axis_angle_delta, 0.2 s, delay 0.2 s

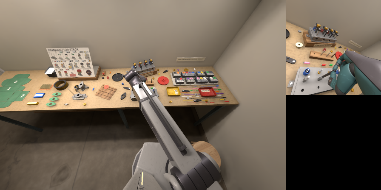R 537 414 1044, 0 0 -100, 98 -20 0, 0, tips 18 38 103, 19 56 103, 7 33 70, -7 29 64, -17 31 57. Base. Camera 21 197 1678, 54 19 -82, 34 -94 0

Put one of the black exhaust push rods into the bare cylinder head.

position: -1.8 -2.6 -6.6; rotation: -0.04 0.03 -1.00 12.0; thumb: 0.0 0.5 -0.3; index: 0.1 -0.6 -0.4; middle: 0.0 0.0 0.0; ring: 0.0 0.0 -0.1; little: 0.0 0.0 0.1
